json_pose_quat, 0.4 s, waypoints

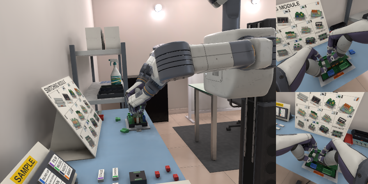R 468 -136 94, -9 50 -86, 100 2 -9, 0, tips 15 39 124, 17 51 125, 6 44 68, -10 41 61, -22 40 55. L 466 -101 78, -4 -43 -90, -100 9 0, 11, tips 14 -28 124, 15 -66 126, 7 -43 74, -10 -40 66, -22 -39 59. Base. Camera 560 860 351, -11 -98 -18, -99 12 -6
{"right": {"position": [0.468, -0.136, 0.094], "rotation": [0.214, -0.682, -0.683, -0.149], "gripper": 0.000, "thumb": [0.015, 0.039, 0.124], "index": [0.017, 0.051, 0.125], "middle": [0.006, 0.044, 0.068], "ring": [-0.010, 0.041, 0.061], "little": [-0.022, 0.040, 0.055]}, "left": {"position": [0.466, -0.101, 0.078], "rotation": [0.163, 0.658, -0.720, 0.149], "gripper": 0.011, "thumb": [0.014, -0.028, 0.124], "index": [0.015, -0.066, 0.126], "middle": [0.007, -0.043, 0.074], "ring": [-0.010, -0.040, 0.066], "little": [-0.022, -0.039, 0.059]}, "base": [0.000, 0.000, 0.000]}

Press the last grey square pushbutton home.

{"right": {"position": [0.466, -0.135, 0.082], "rotation": [0.215, -0.683, -0.682, -0.149], "thumb": [0.015, 0.043, 0.123], "index": [0.018, 0.046, 0.124], "ring": [-0.010, 0.042, 0.060], "little": [-0.021, 0.040, 0.054]}, "left": {"position": [0.467, -0.101, 0.078], "gripper": 0.012, "index": [0.015, -0.066, 0.125], "middle": [0.006, -0.043, 0.074], "little": [-0.021, -0.039, 0.059]}, "base": [-0.001, 0.000, 0.000]}
